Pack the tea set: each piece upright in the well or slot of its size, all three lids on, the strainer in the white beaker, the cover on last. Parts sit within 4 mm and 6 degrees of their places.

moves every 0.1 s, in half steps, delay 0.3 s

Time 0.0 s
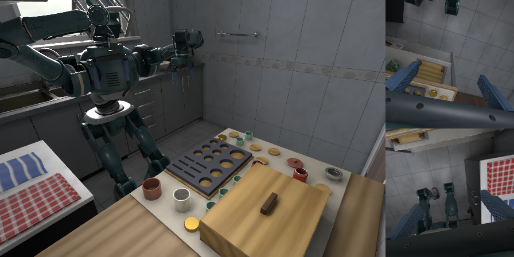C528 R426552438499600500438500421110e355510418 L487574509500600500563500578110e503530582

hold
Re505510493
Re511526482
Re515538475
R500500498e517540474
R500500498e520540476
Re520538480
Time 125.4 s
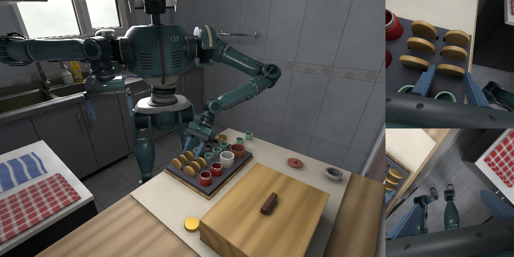C528 R432572411500600501403500476110e358519425 L493621418456576453426500568057e582558479

L502468500
L514452499504494499500
L545454503516480497500e520458510
L575466508526466495500e524454520
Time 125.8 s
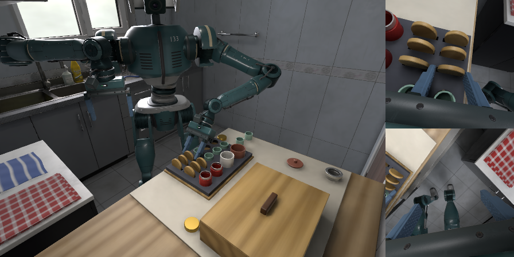C528 R432572411500600501403500476110e358519425 L493618418456577453426500568053e582557479

L589482515529458494500e524460530
L588494523529458492497
L589498529531456492500
L587502538531456492500
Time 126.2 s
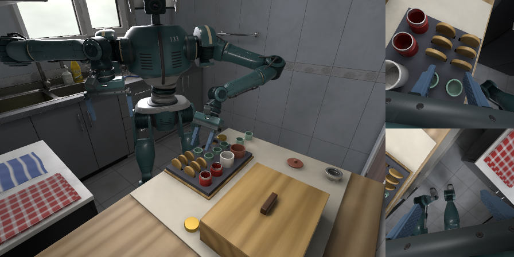C528 R432572411500600501403500476110e358519425 L508610420469585458413493549053e587548483

L585504546531456492500
L582506553531458494500
L579510560531458494500
L578514566529458492500
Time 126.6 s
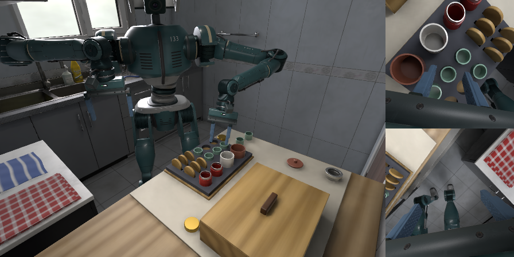C528 R432572411500600501403500476110e358519425 L524610427484594469402490520050e590544490

L573518571529458492500
L560522566525466493500
L542528549519476494500
L522526526510488498500
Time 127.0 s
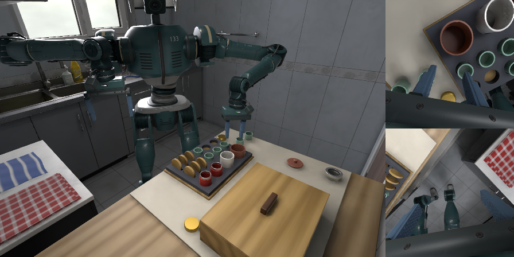C528 R432572411500600501403500476110e358519425 L544613443497600491402495482050e594540503

L508514511504496499500
hold
hold
hold
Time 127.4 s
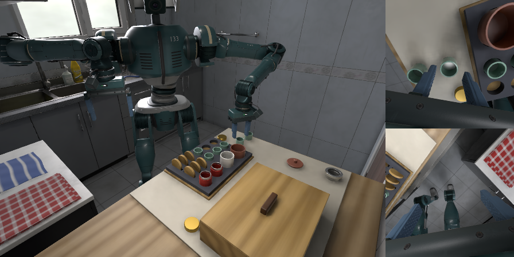C528 R432572411500600501403500476110e358519425 L550618450499600500405499470050e594540507

hold
L500510498500498500500
L500520498e500498490
L500526500e497502486
L500526498
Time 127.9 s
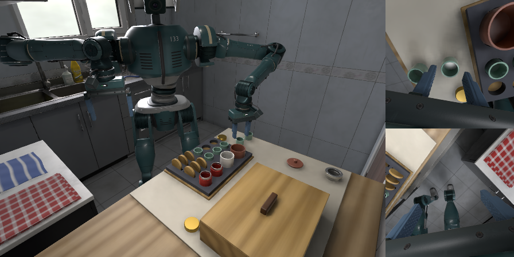C528 R432572411500600501403500476110e358519425 L550619450500600500405500470050e594540507

L500520500
L500510500500500500481
hold
hold
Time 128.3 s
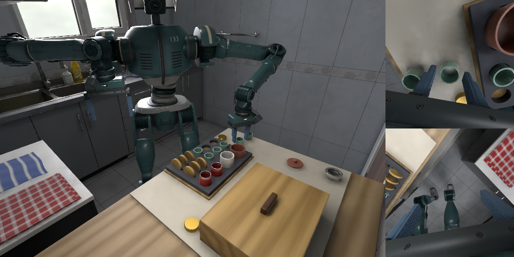C528 R432572411500600501403500476110e358519425 L550624450500600500405500469050e594541505

hold
L500496500
L495474495500502500500
L487448486500508500493
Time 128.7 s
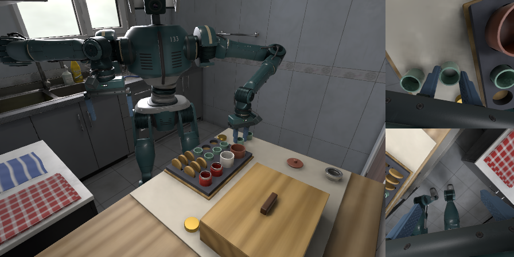C528 R432572411500600501403500476110e358519425 L549624450500600500405500470036e594541505

L466440470500520500504
L445448458500532500500
L430466467500538500500
L421482483500542500500
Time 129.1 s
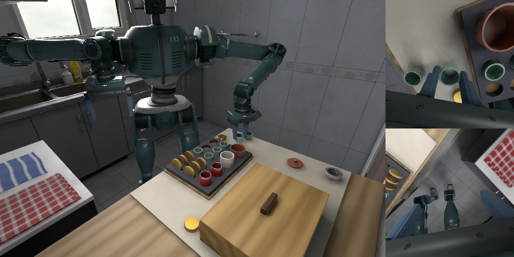C528 R432572411500600501403500476110e358519425 L546615447500600500403500477036e594540502

L414498509500542500500
L418512527500538500500
L440526528500526500500e482516461
L465532521500516500500
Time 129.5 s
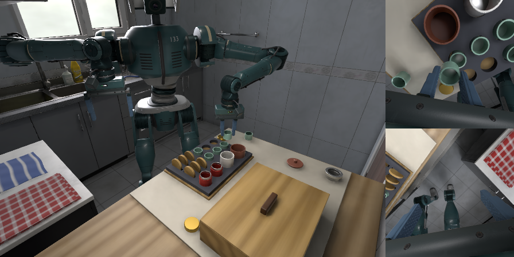C528 R432572411500600501403500476110e358519425 L529611443500600500400500507036e589543486

L486520511
hold
L500502500500500502500
hold
